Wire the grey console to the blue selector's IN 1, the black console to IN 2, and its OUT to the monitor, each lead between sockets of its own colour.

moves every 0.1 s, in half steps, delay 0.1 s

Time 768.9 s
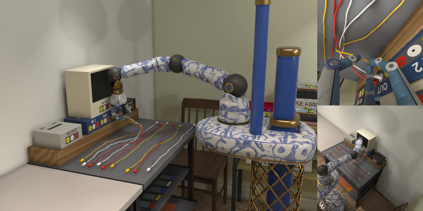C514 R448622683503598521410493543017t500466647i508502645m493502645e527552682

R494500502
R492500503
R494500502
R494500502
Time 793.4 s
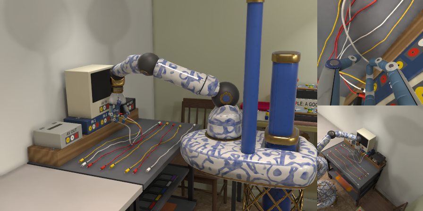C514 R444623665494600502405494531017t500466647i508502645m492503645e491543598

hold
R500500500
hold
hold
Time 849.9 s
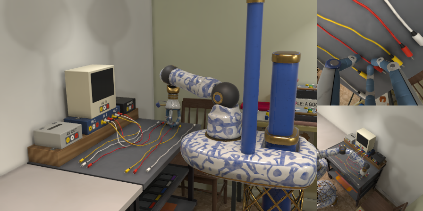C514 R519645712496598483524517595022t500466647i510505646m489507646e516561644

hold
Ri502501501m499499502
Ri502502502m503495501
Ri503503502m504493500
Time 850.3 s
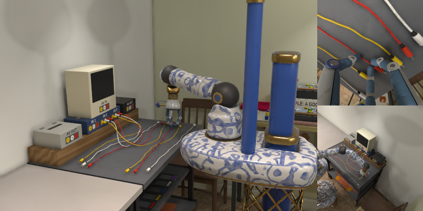C514 R519645712496598483524517596023t500466647i510506647m489508646e516561644

Ri501501501m504492500
Rm503496500
Ri501502500m500502500
Rm499504500
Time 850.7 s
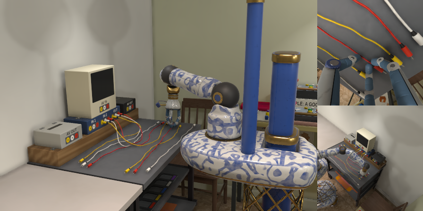C514 R519645712496598483524517596020t500466647i510506647m492502647e516561644

Rm498505500
Rm496507500
R500500500i501501501m496508500
Ri501501502m495507501
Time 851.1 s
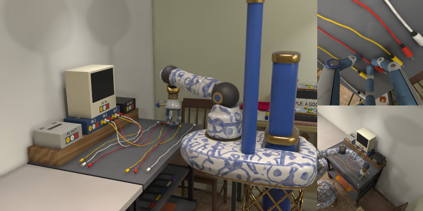C514 R519645712496598483524517595023t500466647i510506646m489508646e516561644

hold
R501500502i502500502m498499502
R501502504m503493501
R501502504m503490500
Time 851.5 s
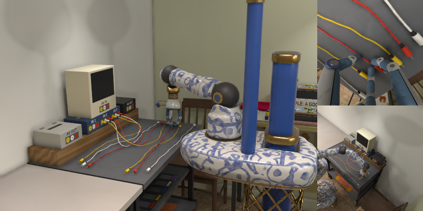C514 R519645712496599483524517595024t500466647i511505647m488509647e516561645

Ri501501500m502490500
Ri499502499m501500499
Ri499503499
Ri499504498
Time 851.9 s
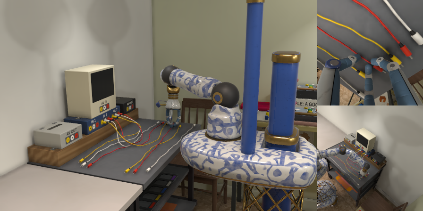C514 R519645712496598483524517595021t500466647i510505646m490503646e517561645

Ri499504499
Ri500503500m500502501
Ri501499501m500503501
Ri489491493m500502501
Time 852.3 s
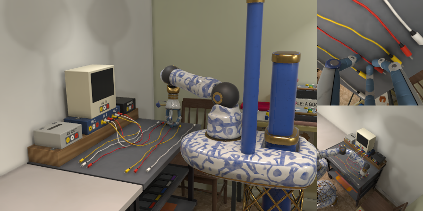C514 R519645712496598483524517595022t500466647i510509646m490505646e517561645

Rm510495494
Ri488491492m513493492
Ri488492491
Ri487495491
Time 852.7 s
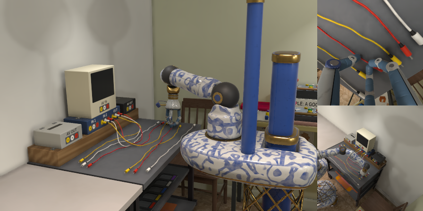C514 R519645712496598483524517595016t500466647i506500643m492501644e517561645

Rm510499496
Ri487498492
Rm510500496
hold
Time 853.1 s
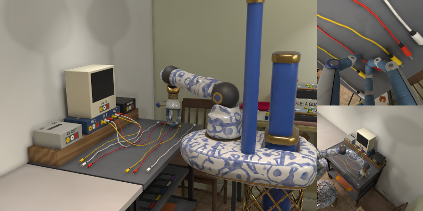C514 R519645712496598483524517595016t500466647i506499642m492500644e517561645

Rm509500496
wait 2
Ri509505504m493504502
Ri511506504m492505502
Ri511506504m492504501
Ri505504503m496503501
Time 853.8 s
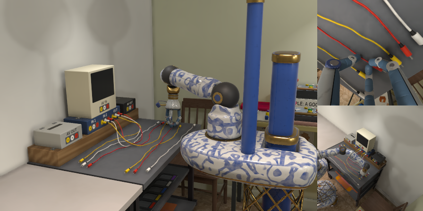C514 R519645712496598483524517595024t500466647i513503645m487504646e517561645

Ri498502501m502501501
Ri494501501m504501501
Ri490501500m505500500
Ri490501499m506500500
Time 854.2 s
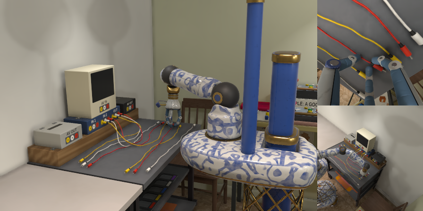C514 R519645712496598483524517595024t500466647i512505647m487505647e517561645

Ri491501498m505500499
Ri495500498m504500499
Ri499500497
Ri504500499m504500498
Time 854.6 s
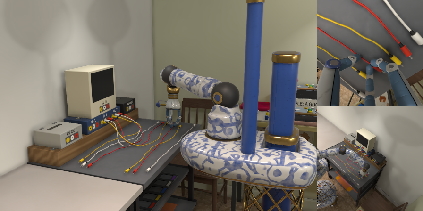C514 R519645712496598483524517595020t500466647i507506647m489505647e517561645

Ri508500500m503500497
R500500500i509499500
R500498500i507499500m500501498
Ri501500500m498501501
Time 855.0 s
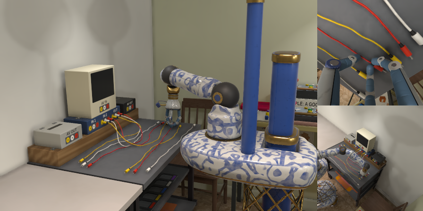C514 R519645712496598483524517595023t500466647i515505646m492505644e517561645

Ri496501501m498501502
Ri494501501
hold
Ri495500500m500500501
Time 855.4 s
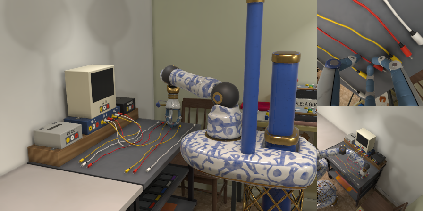C514 R519645712496598483524517595023t500466647i513506647m490506646e517561645

Ri495501500
Ri494501499
Ri499502500m512493493
Ri490494493m513492492
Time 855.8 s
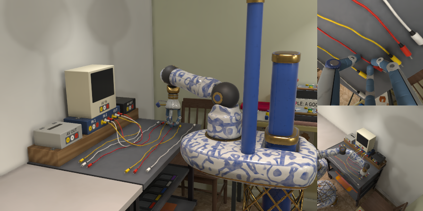C514 R519645712496598483524517595021t500466647i508506647m489506647e517561645

Ri488493492m511494493
Ri487493492m505500498
Ri489496494m504503499
Ri491497496m505504499
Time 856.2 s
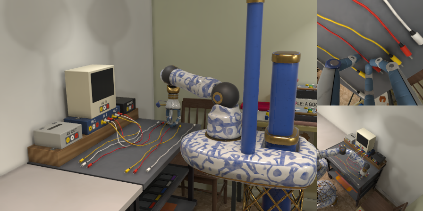C514 R519645712496598483524517595016t500466647i507502645m493500644e517561645

Ri494498497
hold
hold
hold
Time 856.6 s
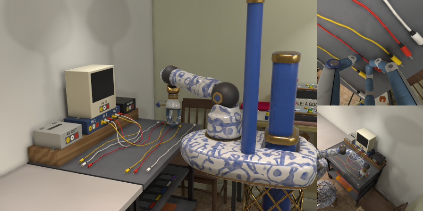C514 R519645712496598483524517595016t500466647i506502645m492502645e517561645

hold
hold
R500478500
R498456497500498500500
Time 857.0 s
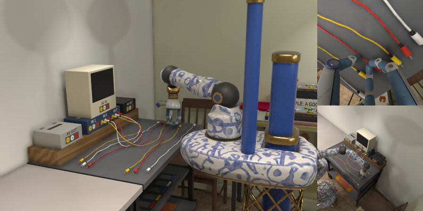C514 R519645712496598483524517595016t500466647i506502645m493502645e517560645

R487440485502490499500
R475432471502482499500
R462432458504472499500
R454440451504466499500e458454439
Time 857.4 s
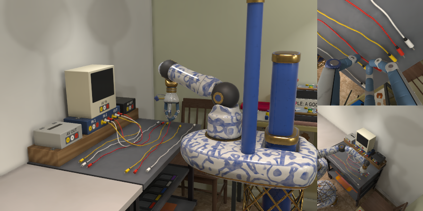C514 R515631708497599485514516598016t500466647i506502645m493502645e511549637

R450450449504466499500e460464438
R452456451504466499500
R453458450504464499500
R454462451504464499500
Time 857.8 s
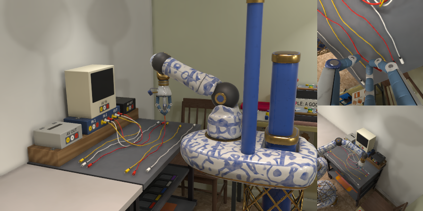C514 R505620697501599489487511599016t500466647i506502645m493503645e504540622

R454468451504466499500
R454472451504466502500e483474444
R452474451504464502500
R452478451504464502500
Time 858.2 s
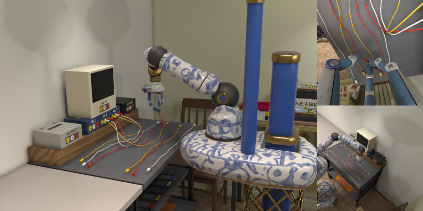C514 R495613686502600494461507592016t500466647i506502645m493503645e500534609

R453484450504466502500
R450488449504466502500
R450492449504464502500e492484450
R450496449502464503500e493488451
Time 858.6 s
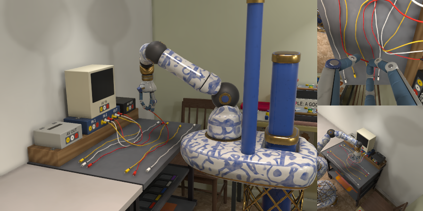C514 R484610675502600498438503578016t500466647i506501645m494504645e499528597

R450502449503466505500
R449504448503466505500
R446508447503464505500
R446512447503464505500
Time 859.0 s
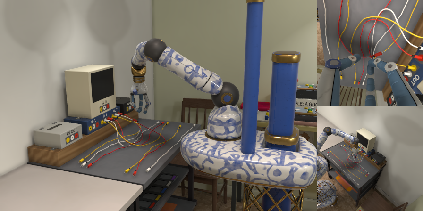C514 R472610664499600501419498558015t500466647i505500644m494505645e499525588

R455512456502472503500e497502471
R477506477
hold
R501498502498500501500
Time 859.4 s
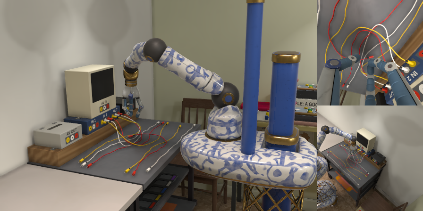C514 R464612656497600502411496544015t500466647i505500644m494505645e498526583

R501498502
hold
hold
hold
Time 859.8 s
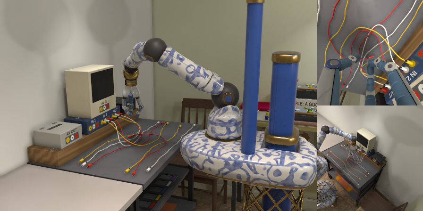C514 R465612656496600502410496544015t500466647i505500644m494505645e498526584

hold
hold
hold
Ri504505503m496501502
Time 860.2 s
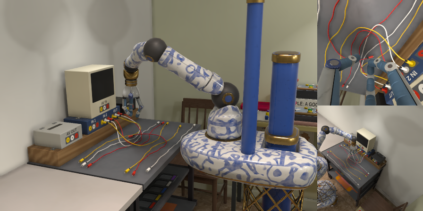C514 R465612656496600502411496544015t500466647i505500644m494505645e498526584

Ri505506503
hold
hold
Rm499500500
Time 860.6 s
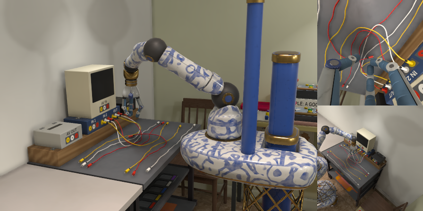C514 R465612656496600502411496544021t500466647i509505646m490506647e498526584

hold
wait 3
R498502508499492498500
R497504517499482496500
R494508523498472494500
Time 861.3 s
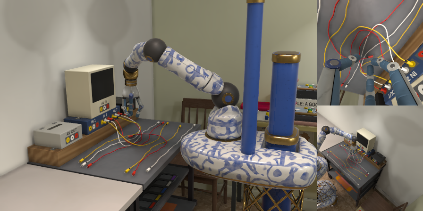C514 R464613658498600501408498538022t500466647i510506647m490506647e498527586

R494508526497468492500
R493508529497466492500
R495510528499464491500
R495510525499464491500
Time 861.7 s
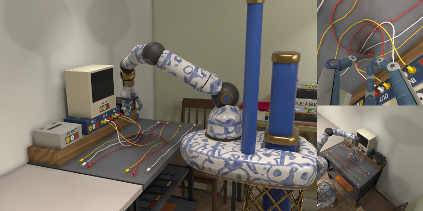C514 R463615664504600499401504513022t500466647i510506647m490506647e496531595

R493512522500464493500e491526523
R493514522502464492500
R494518519502464492500
R494520516502464492500
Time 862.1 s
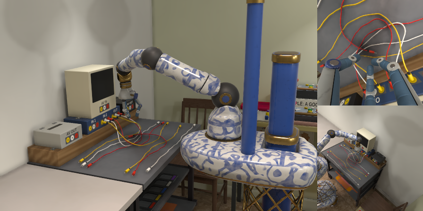C514 R462618669511599501402511485022t500466647i510506647m490506647e495537599

R497522514502464492500
R497526509503468493500
R496532505504472495500
R499538503502484496500
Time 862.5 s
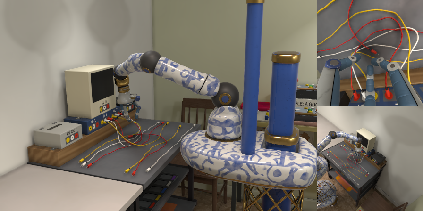C514 R461624671515599506409517462022t500466647i510506647m490506647e493540601

R500542500
R500538500e491522497
R502526499
R502514499
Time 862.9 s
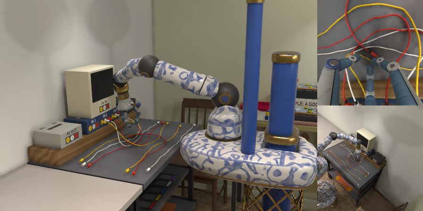C514 R461632671516598507410517460022t500466647i510506647m490506647e492545601

hold
hold
hold
R500500500500498500500
hold
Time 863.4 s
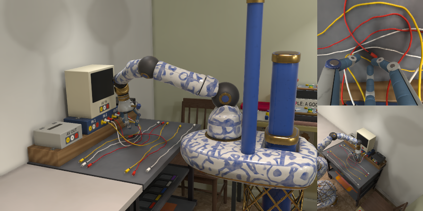C514 R461633671516598507410517459022t500466647i510506647m490506647e492545601

hold
R508510502504502495500
R517524503506504488500
R518532502507504485500
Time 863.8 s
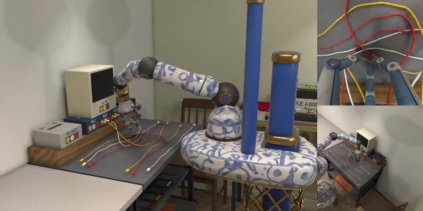C514 R463635671520598509411522461022t500466647i510506647m490506647e491547600

R518534502507502485500
R514532500503502491500
R507528500
R503522501
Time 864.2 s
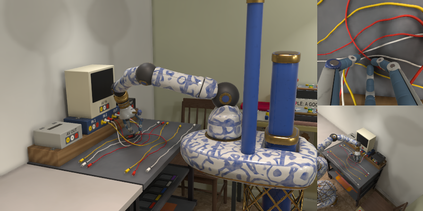C514 R466642672527596511412529463022t500466647i510506647m490506647e489553600

R500516500
R500510500
hold
hold
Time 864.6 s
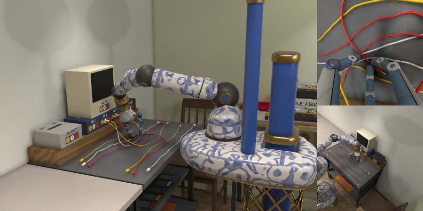C514 R466645672527596511412529463022t500466647i510506647m490506646e489554600

hold
Ri501501501
Ri502501501m500501501
hold
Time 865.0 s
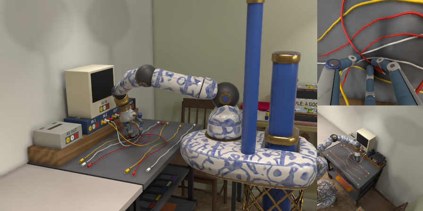C514 R466645672527596511412529463022t500466647i510506647m490506647e489554600

Ri501501500
Rm501500500
Ri500500499
Rm501500499
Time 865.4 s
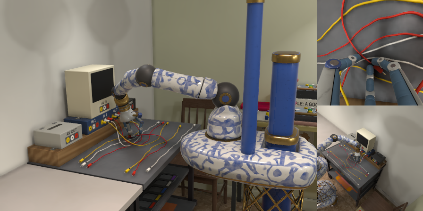C514 R466645672527596511412529463023t500466647i511506647m490506647e489554600

Ri499500500
Ri499500500m501501499
R500502500
Ri499499500m500501499
